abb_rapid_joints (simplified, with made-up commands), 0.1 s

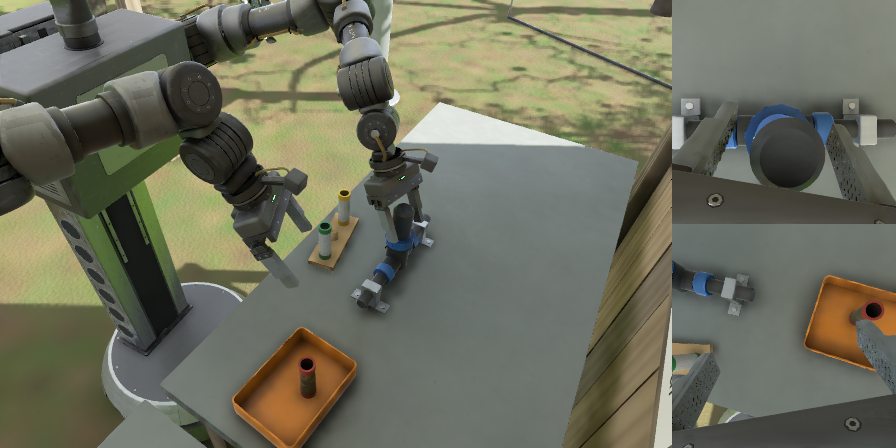R joints 119 25 -101 111 -70 -1 -23, 571 -117 1079, 44 17 -88, 35 -93 0, 110. L joints 112 16 -119 86 -54 2 -35, 673 120 981, 41 -13 -90, -30 -96 0, 72. Torso joints 693. Base. Camera 847 -525 1602, -33 65 -69, 88 47 1
T_ROB_R: MoveAbsJ [119.1,24.8,-100.8,110.6,-70.4,-0.5,-23.2], v10, fine, tool0;
T_ROB_R: g_MoveTo 110.0;
T_ROB_L: MoveAbsJ [112.0,15.8,-118.6,86.2,-53.7,1.9,-34.6], v10, fine, tool0;
T_ROB_L: g_MoveTo 71.7;
Set_torso [692.9];
Set_base [0.0,0.0,0.0];

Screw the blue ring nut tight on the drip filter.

T_ROB_R: MoveAbsJ [119.1,24.9,-100.8,110.6,-70.3,-0.5,-23.2], v10, fine, tool0;
T_ROB_L: MoveAbsJ [111.7,11.9,-119.7,78.3,-57.7,12.0,-37.9], v400, fine, tool0;
Set_base [-0.2,0.0,0.0];
